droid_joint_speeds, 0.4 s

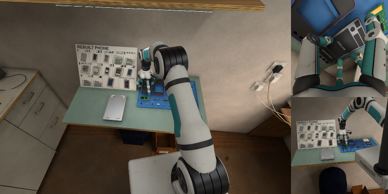R joints -4 57 70 0 53 -71, 724 48 37, 0 0 -100, 26 97 0, 66, tips 0 -41 146, 92 -30 144, 23 34 146, -23 34 146, -92 -30 144. Torso joints 818. Base. Camera 17 174 817, 60 -11 -80, -17 -99 0

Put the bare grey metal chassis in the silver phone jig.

[-0.01, -0.16, 0.22, 0.00, -0.06, 0.01, 0.67, 0.000, 0.000, 0.000, 0.000, 0.000, 0.000, 0.000, 0.000, 0.000, 0.000, 0.000, 0.000, 0.000, 0.000, 0.000, 0.000, 0.000, 0.000, 0.000]
